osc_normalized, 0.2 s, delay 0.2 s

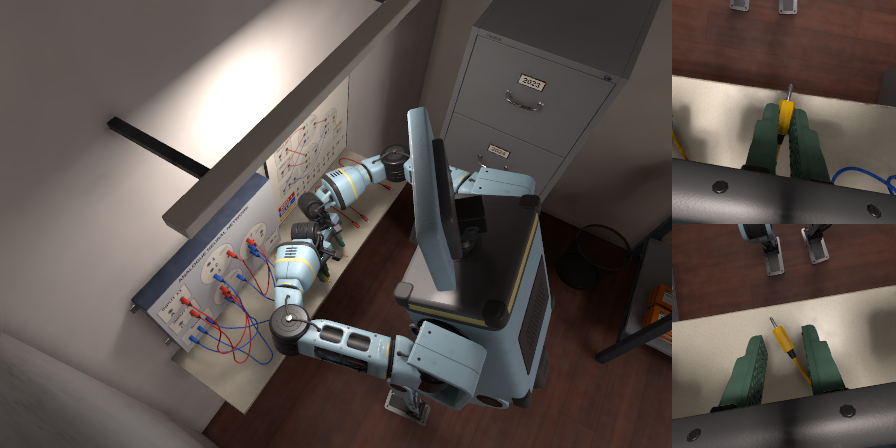R 462 -81 58, -49 2 -87, 4 100 0, 31. L 447 50 92, -30 6 -95, 17 99 1, 11. Base. Camera 151 576 1346, 24 -48 -84, -89 -45 1

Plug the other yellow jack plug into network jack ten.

[-0.014, -0.006, -0.103, 0.000, -0.014, 0.169, 0.57, 0.000, 0.000, 0.000, 0.000, 0.000, 0.000, 0.99, 0.000, 0.000, 0.000]
